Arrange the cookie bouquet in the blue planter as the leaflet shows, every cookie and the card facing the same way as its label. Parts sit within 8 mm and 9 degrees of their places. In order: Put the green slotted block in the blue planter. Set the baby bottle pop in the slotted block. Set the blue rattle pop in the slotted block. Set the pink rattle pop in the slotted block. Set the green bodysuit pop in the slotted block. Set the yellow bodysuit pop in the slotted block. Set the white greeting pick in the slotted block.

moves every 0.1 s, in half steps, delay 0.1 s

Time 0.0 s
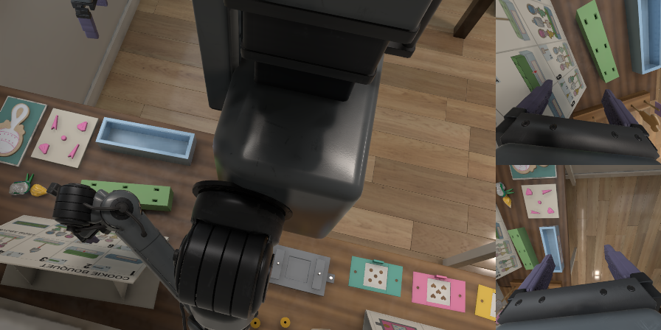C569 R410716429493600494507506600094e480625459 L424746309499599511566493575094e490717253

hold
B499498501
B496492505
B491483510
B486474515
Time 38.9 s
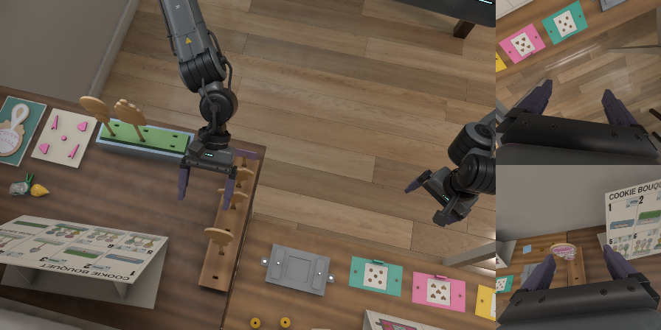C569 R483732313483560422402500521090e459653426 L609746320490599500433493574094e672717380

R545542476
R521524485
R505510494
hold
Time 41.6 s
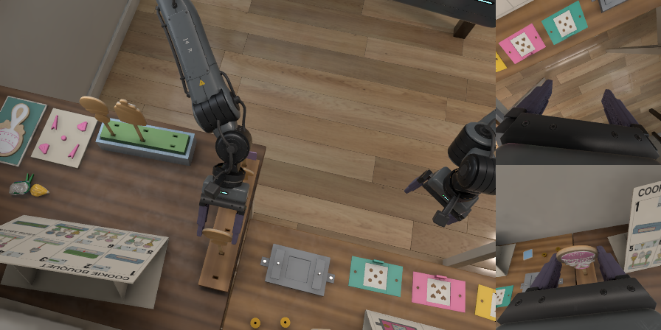C569 R486733298482563424403500522067e462657413 L609746320489599500433493574094e672717380

R467480565
R457494585
R455500591500498500500
R454500593
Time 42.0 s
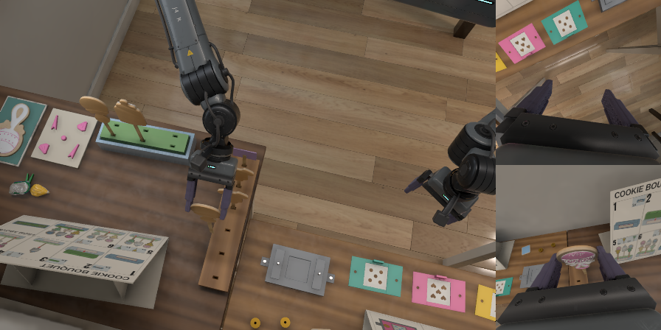C569 R478730315483563425402500522067e459651430 L609746320489599500433492574094e672717380

R453498594
R453494592501500498500
R454492590
R453492592500498500500
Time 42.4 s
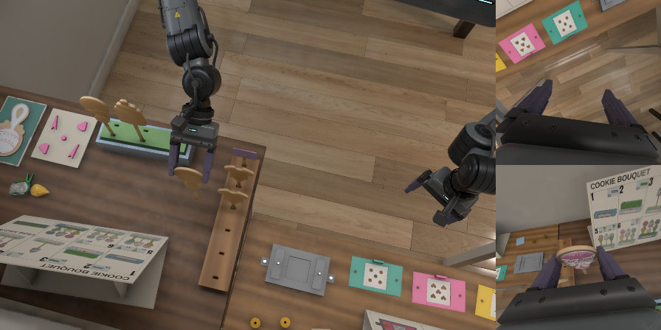C569 R467729336484564425402500522067e459641448 L609746320489599500433493574094e672717380

R454490593500498500500
R453486592
R454484590e528456570
R455486588
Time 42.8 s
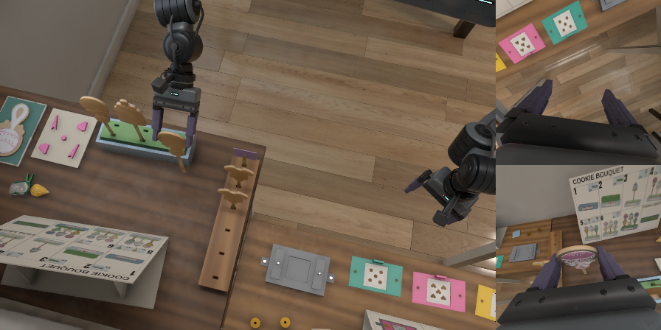C569 R458727354484564425402500521067e463633460 L609746320489599500433492574094e672717380

R458488581500498500500
R468496561503498500500
R480500535
R492502514
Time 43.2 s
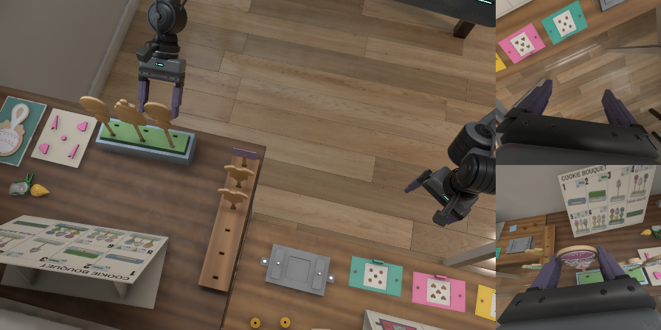C569 R450725370485565425402500520067e469624472 L609746320489599500433493574094e672717380

R496502505
hold
hold
hold
R502510504
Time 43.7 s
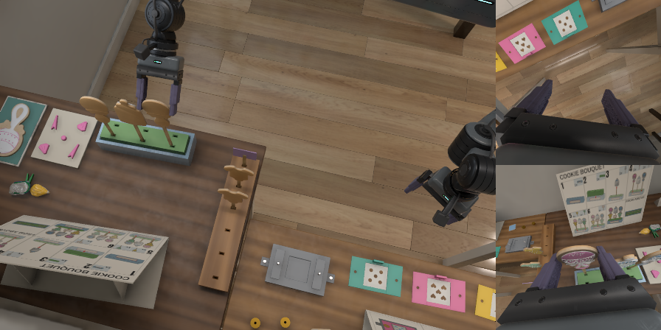C569 R450725370485565425402500520067e469624472 L609746320489599500433493574094e672717380

R501518508
R501516506
R499512502
R500512500
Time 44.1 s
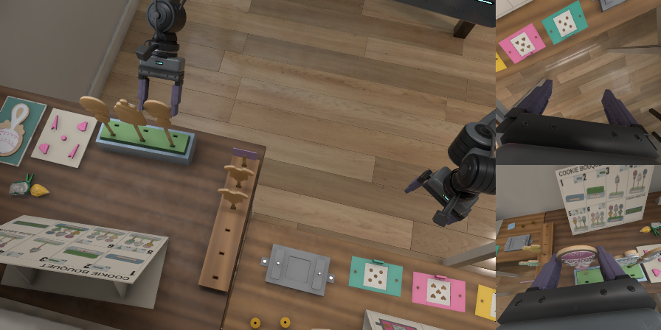C569 R450728371485565425402500520067e468625471 L609746320489599500433493574094e672717380

R500512500
hold
hold
hold
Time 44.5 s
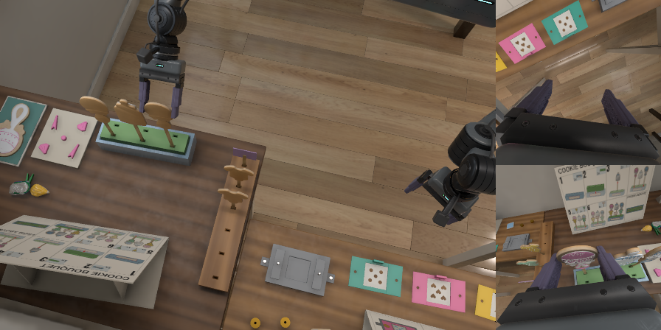C569 R450730371485565425402500520067e468626470 L609746320489599500433493574094e672717380

R500518500
R500534500
R502540501
R500536500
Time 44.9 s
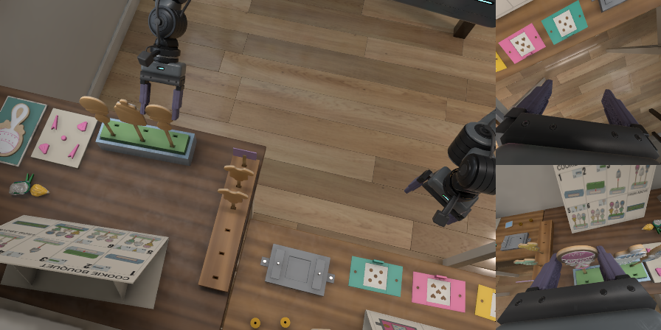C569 R450735371485565425402500520067e466629467 L609746320489599500433493574094e672717380

R500526500
R500514500
R500506500
R500502500
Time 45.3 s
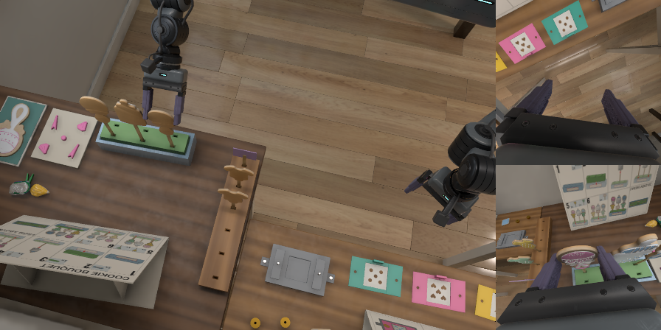C569 R450740371485565425402500520067e464631464 L609746320489599500433493574094e672717380

hold
hold
R500502500499500502510
R500502500499500502509
hold
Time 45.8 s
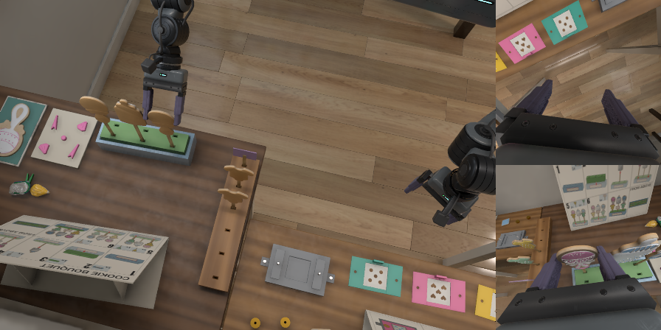C569 R450740371485564425402500520070e464631464 L609746320489599500433493574094e672717380

hold
hold
hold
hold
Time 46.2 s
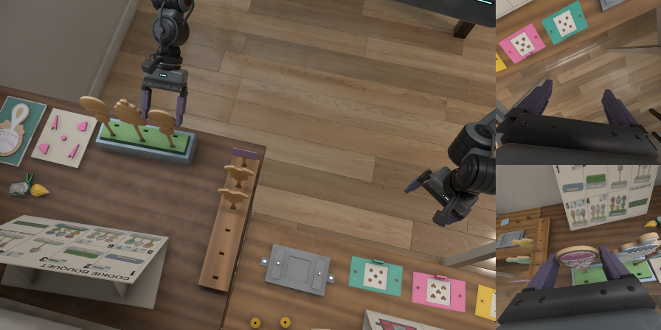C569 R450740371485564425402500520076e464632464 L609746320489599500433493574094e672717380

hold
R504488515
R508474530
R506466542
R510460540500500500518
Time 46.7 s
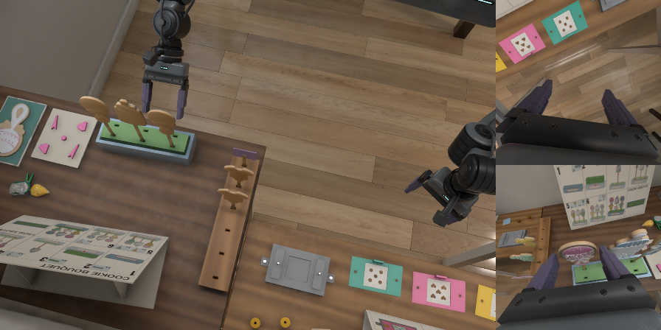C569 R451735377484564425402499520076e467626469 L609746320489599500433493574094e672717380

R524448515e528466540
R537440483
R549446449497500500500
R555462429
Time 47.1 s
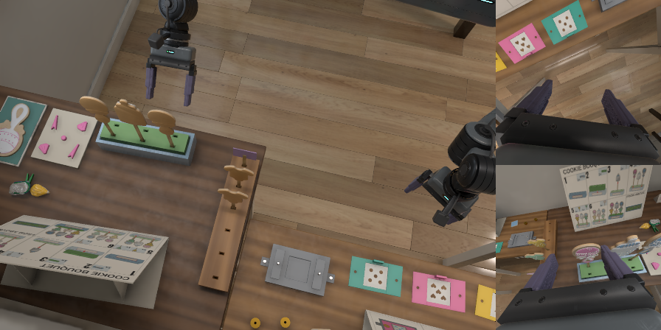C569 R458724374484564425402499520094e471621475 L609746320489599500433493574094e672717380

R559488419497502500500
R561514421
R562542432497500500500
R561562448496500499500
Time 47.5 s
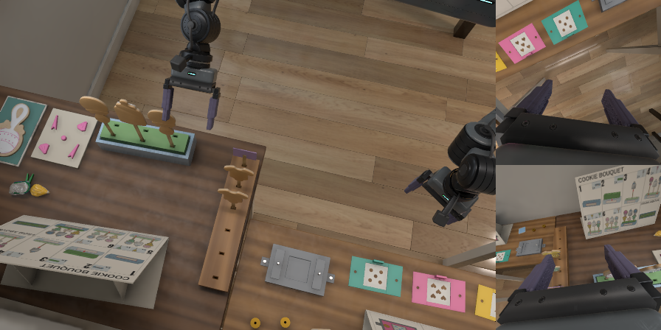C569 R472726358483562424402499521094e464631464 L609746320489599500433493574094e672717380

R561574468
R563578482
R564580495497502500500
R566580504
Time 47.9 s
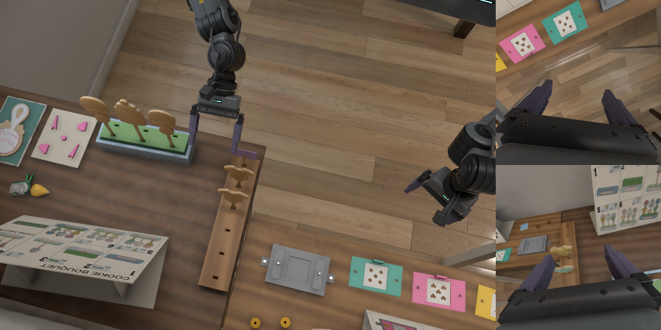C569 R485743353483561422402500522094e460647447 L609746320489599500433493574094e672717380

R568574513499500502500
R563564516497500500500e515576449
R543544512497502500500
R522524504
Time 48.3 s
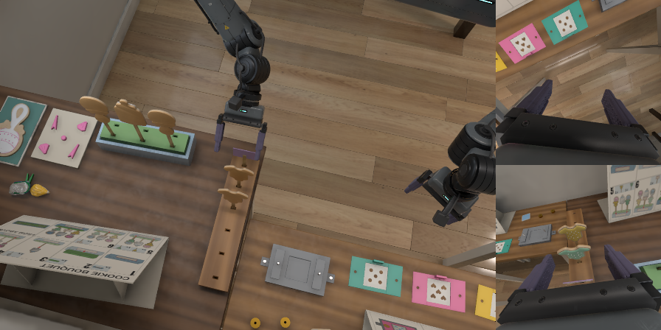C569 R498757355482560422402500522094e463663437 L609746320490599500433493574094e672717380

R509510502
hold
hold
hold
R497516478
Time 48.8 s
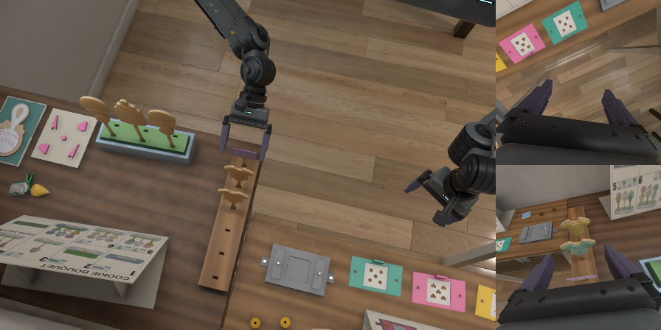C569 R500758356482559422403500522094e463665436 L609746320489599500433493574094e672717380

R494532458500502500500
R493532455
R493526465
R494514481
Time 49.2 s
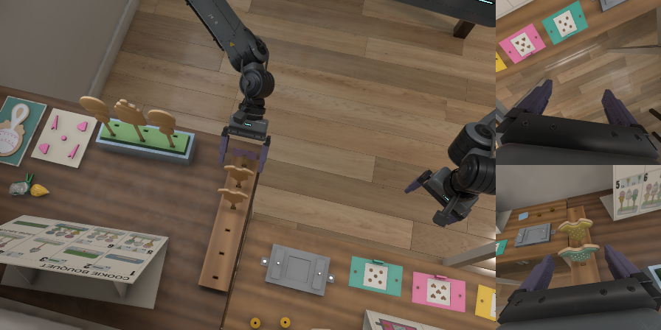C569 R498764348481559422403500523094e465670430 L609746320489599500433493574094e672717380

hold
hold
R502500501500500500478
hold
R500502500
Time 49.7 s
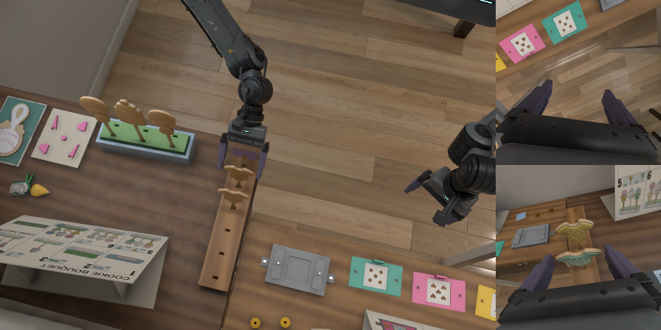C569 R498765346481559422403500523094e465670430 L609746320489599500433493574094e672717380

hold
R500500500
hold
hold
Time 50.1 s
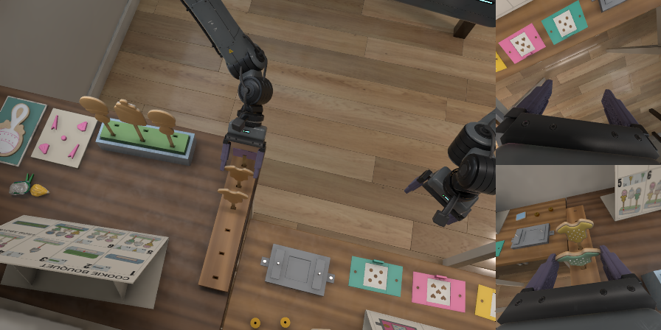C569 R498765346481559422403500523077e465670430 L609746320489599500433493574094e672717380

hold
R500478497504500501492
R498456493508500499500
R496440492507500498500
R494434501
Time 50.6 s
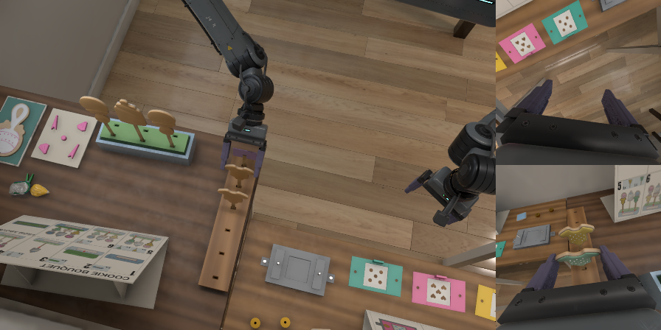C569 R498759345481562424403500523077e463664433 L609746320489599500433493574094e672717380

R481448533
R461466563
R447478583503498500500
R442484586
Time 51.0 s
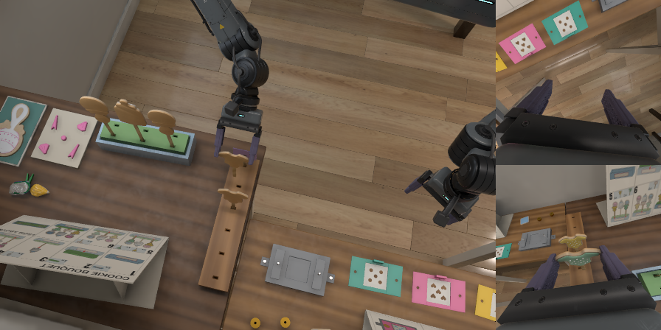C569 R492749355482563425403500523077e460651446 L609746320489599500433493574094e672717380

R437488585
R431490584
R423492578
R418494571500498500500
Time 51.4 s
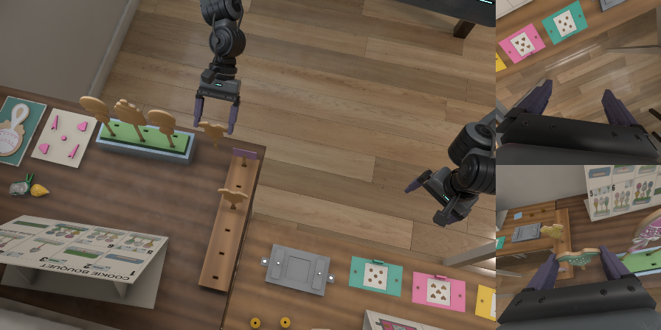C569 R477746373483564425403500522077e462637459 L609746320489599500433493574094e672717380

R412494559e513458539
R406496550e514466532
R400498538
R394498529502500501500
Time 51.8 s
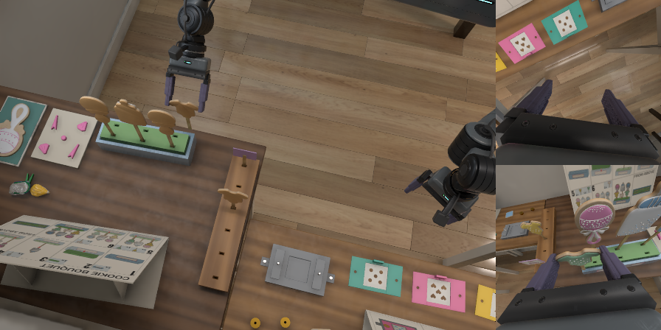C569 R457745386483564425402500521077e465630465 L609746320489599500433493574094e672717380

R393498518
R391498510
R392500502500500500500
R392500498
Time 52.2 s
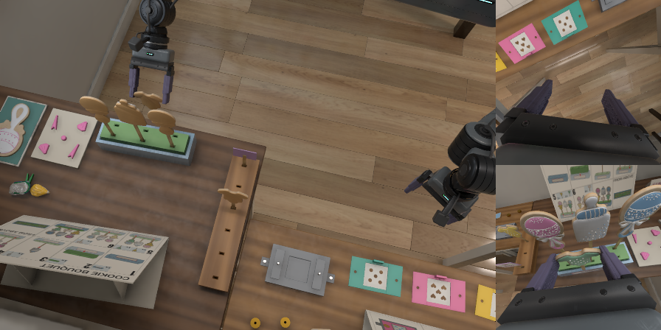C569 R433745389484564425402500521077e464631464 L609746320489599500433493574094e672717380

R397500491502500501500
R405500487
R431502489500500500500
R459504492
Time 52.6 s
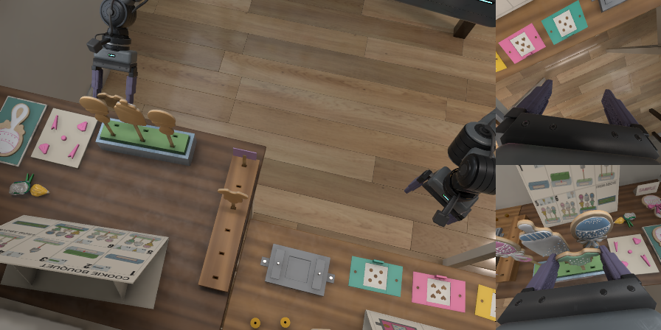C569 R412745387484565425402500520077e462637458 L609746320489599500433493574094e672717380

R481504496
R494502498502500501500
hold
hold
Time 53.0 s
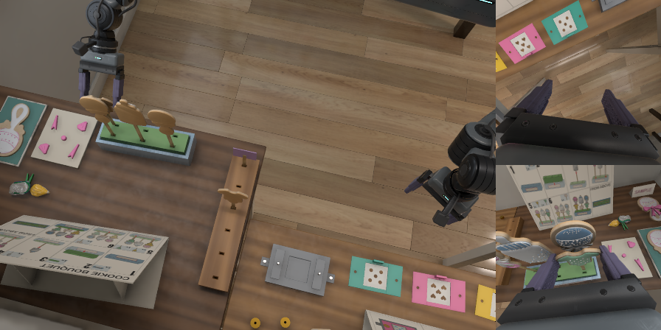C569 R408745386484565426402499520077e462638456 L609746320489599500433493574094e672717380

R501508506
R502514511
R503516510
R501514506499500502500
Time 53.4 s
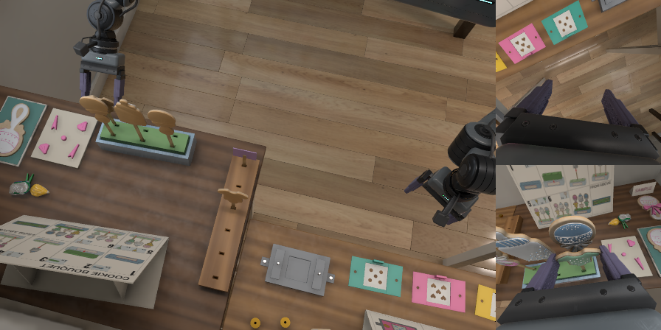C569 R408747388484565426402499520077e461640455 L609746320489599500433493574094e672717380

R499514502
R500512500
R500508500
hold
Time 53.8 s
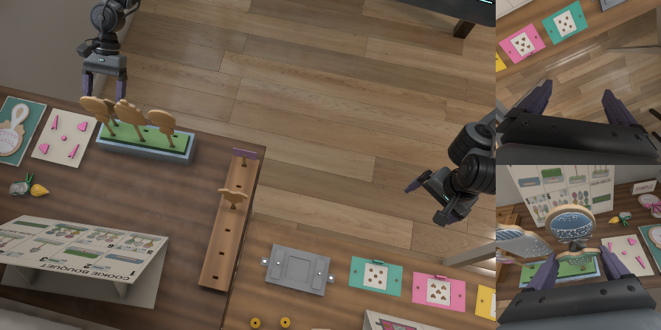C569 R408750388484564425402499520077e461642454 L609746320489599500433493574094e672717380

hold
hold
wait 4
R497516500
R497532500
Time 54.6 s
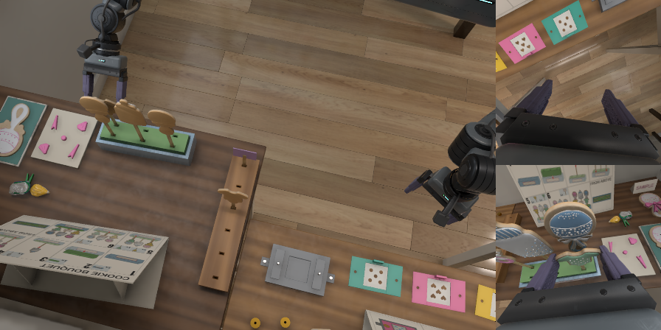C569 R408751388485564425402500520077e461644453 L609746320489599500433493574094e672717380

R499540502
R499536502
R499526502
R497516500
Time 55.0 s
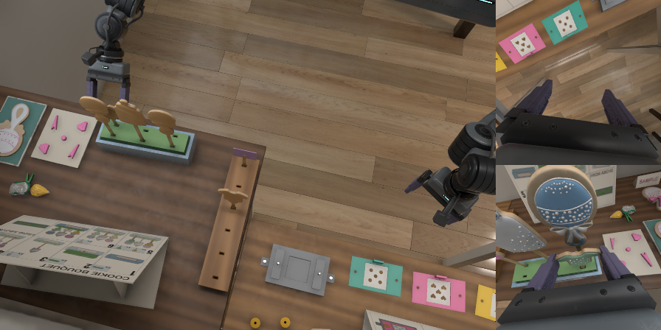C569 R408759388485564425402500520077e461651449 L609746320489599500433493574094e672717380

R497508500
hold
hold
R499500502500500503510
hold
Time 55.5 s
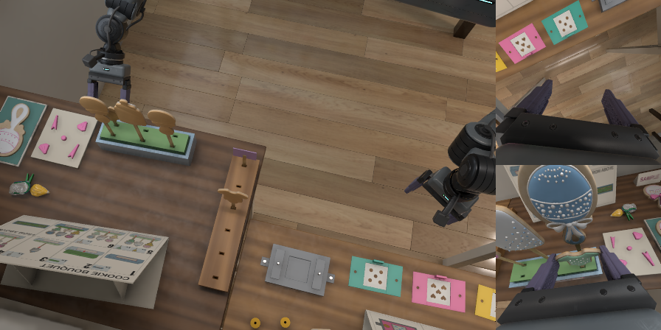C569 R408760388485564425402500520077e461652448 L609746320489599500433493574094e672717380

hold
R498502499500500500500
R501502498
hold
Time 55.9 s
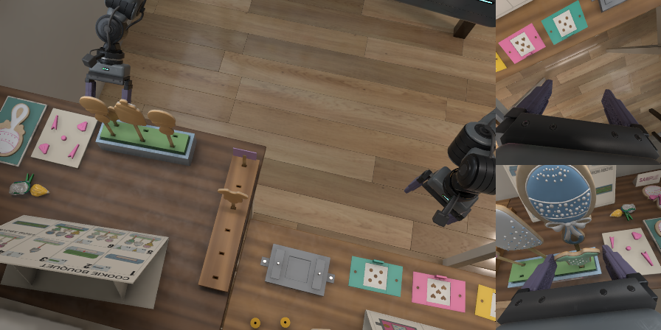C569 R408760388485564425402500520087e461652448 L609746320489599500433493574094e672717380

hold
R502486514
R506474529
R506466542
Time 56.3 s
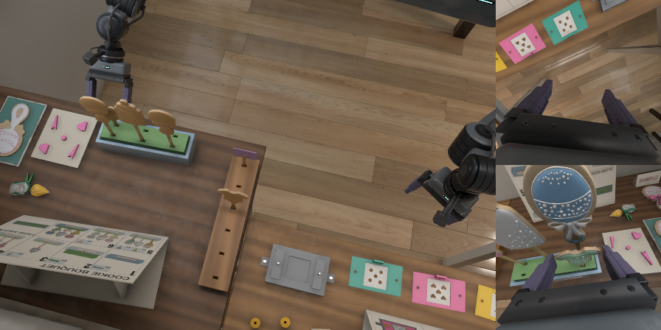C569 R409757391484564425402499520087e461649450 L609746320489599500433493574094e672717380

R515464541500500500507
R543476519
R571492495
R587502480498500499500
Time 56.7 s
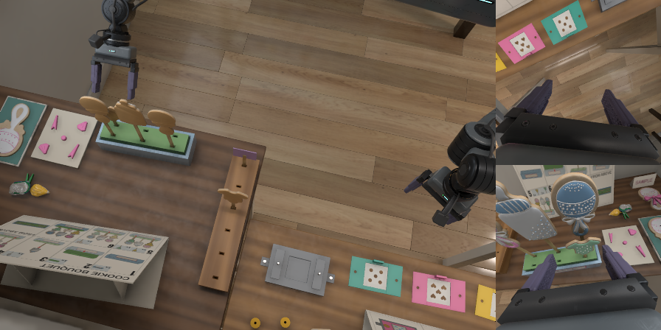C569 R418752396484564425402499520092e462639457 L609746320489599500433493574094e672717380

R593506474497500500500
R598508475
R598508475498500499500
R595508473497500500500
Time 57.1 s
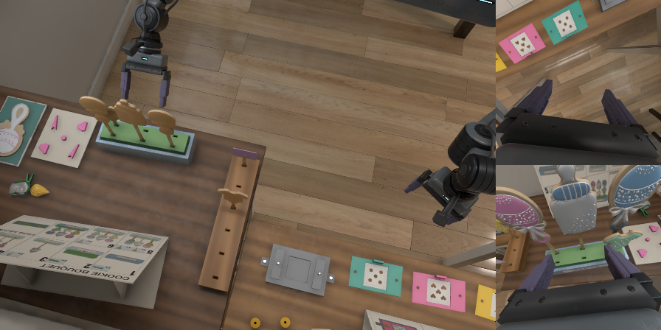C569 R439754391483563424402499521094e462637459 L609746320489599500433493574094e672717380

R594510470497500500500
R595510465498502499500
R593508461
R589508456497500500500
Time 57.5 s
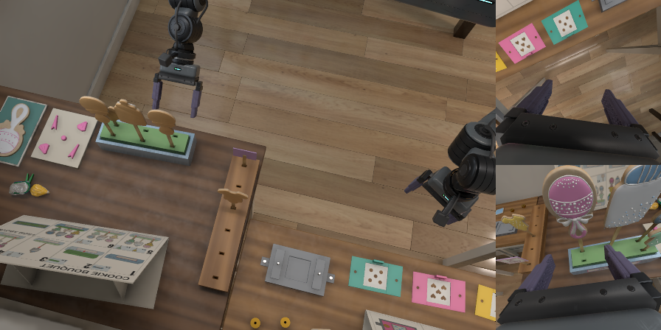C569 R460756383483562424402499522094e462641457 L609746320489599500433493574094e672717380

R586508451497500500500
R583506442e496542465
R577504435498500499500e496544455
R569502426497500500500e499546454
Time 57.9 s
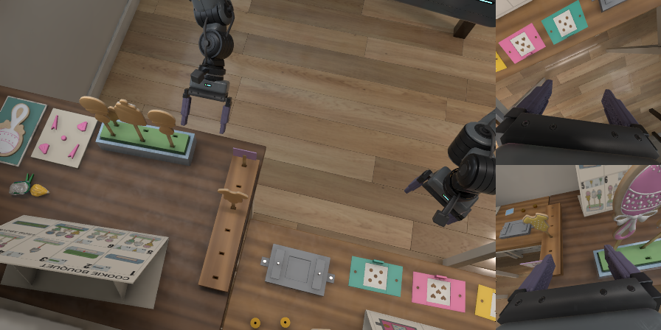C569 R478757371482561423402500522094e461650449 L609746320489599500433493574094e672717380

R564504426e503550455
R560502422497502500500e504548451
R553500415e506546445
R544500416e507538443
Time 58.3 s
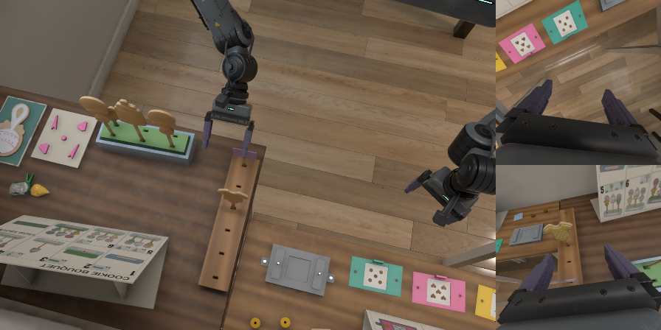C569 R491757353481560422403499523094e462661438 L609746320489599500433493574094e672717380

R534502423
R520502445
R510502470
R502500487
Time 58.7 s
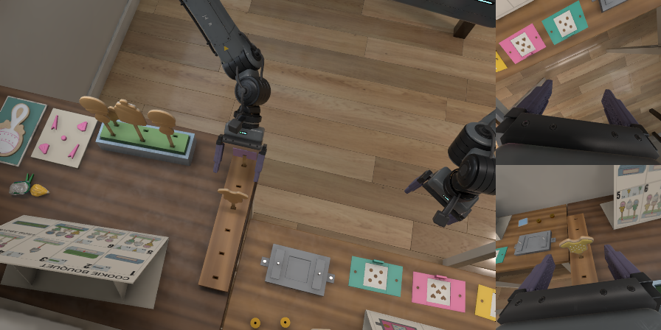C569 R496758341481560422403499523094e463666430 L609746320489599500433493574094e672717380

hold
hold
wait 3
R502502501
hold
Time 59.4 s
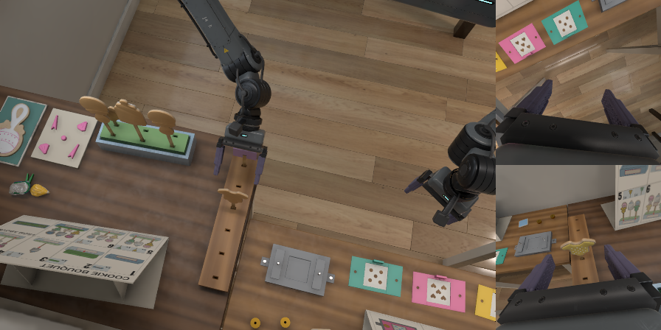C569 R496758340481560422403500523094e463666429 L609746320489599500433493574094e672717380

hold
hold
R494516478
R489530457
R490532453
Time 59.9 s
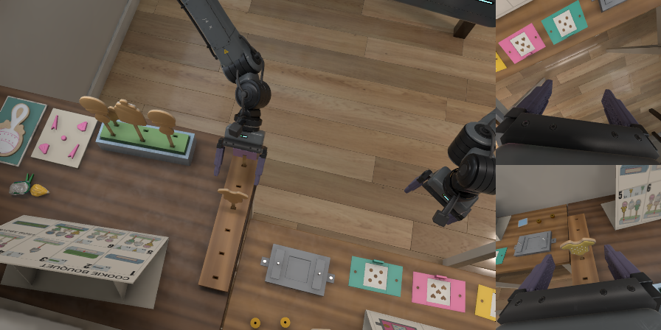C569 R495761337481560422403499523094e464668426 L609746320489599500433493574094e672717380

R492526464
R496514482
R499504494
hold
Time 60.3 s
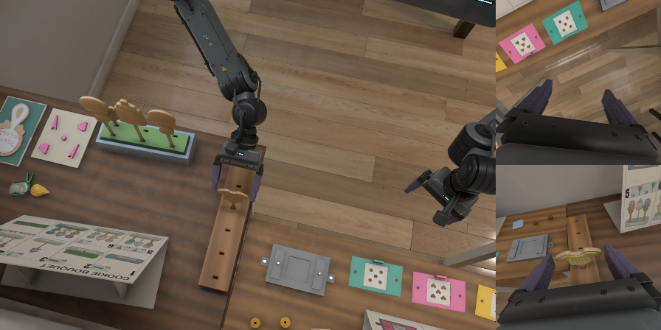C569 R494765331481560422403500523094e466670423 L609746320489599500433493574094e672717380

R500500500500502500478
hold
hold
hold
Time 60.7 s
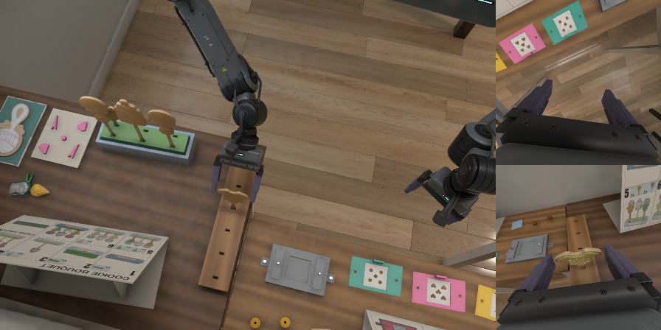C569 R494765331481560422403500524092e466671423 L609746320489599500433493574094e672717380

hold
hold
hold
hold
R500480497504498498492
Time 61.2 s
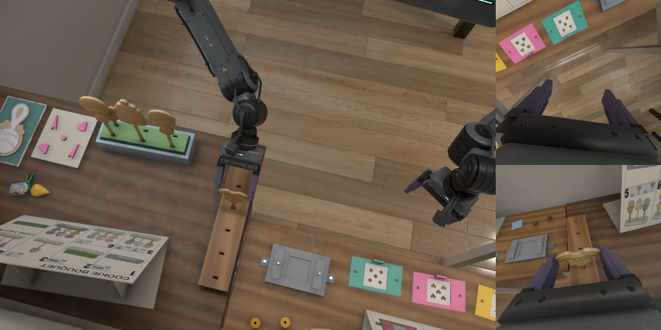C569 R494765331481560422403499524077e466671423 L609746320489599500433493574094e672717380

R498458493507498498500
R496438492506500499500
R497434500504500501500
R487452528503500500500
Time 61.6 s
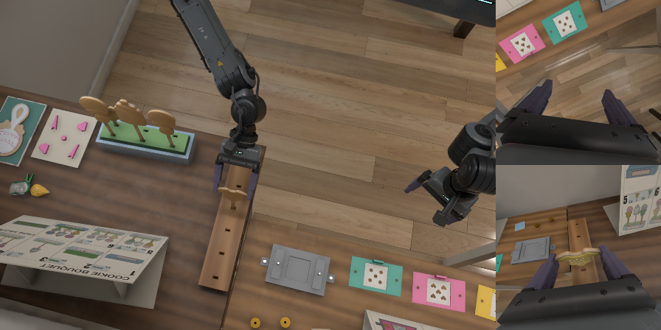C569 R494755330482563424403499523077e462662427 L609746320489599500433493574094e672717380

R473476560
R471490583
R474494590500498500500
R474494593
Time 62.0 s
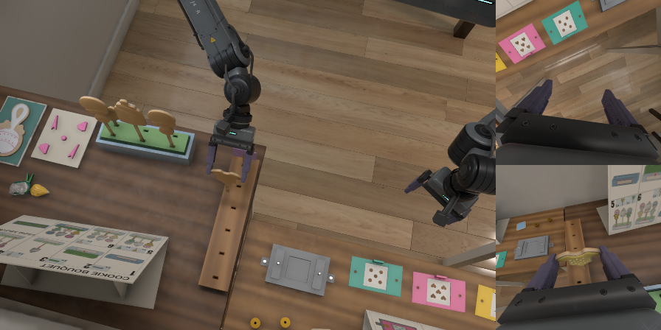C569 R489750344482564425403499523077e460654440 L609746320489599500433492574094e672717380

R473494594
R468494591500498500500
R462492589
R452490582
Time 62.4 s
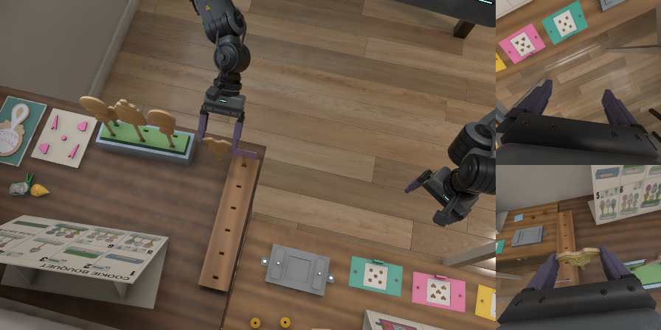C569 R482748364483564425402499522077e461644453 L609746320489599500433493574094e672717380

R441490573
R427490556503498500500
R416490537
R411492517e509474524
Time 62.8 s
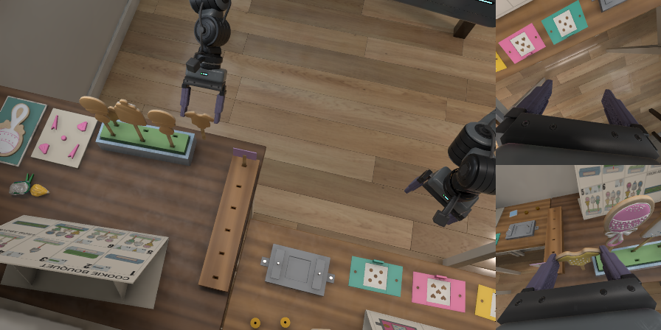C569 R468746378484565425402499521077e463633461 L609746320489599500433493574094e672717380

R416496500
R439498492
R464500491
R486502492
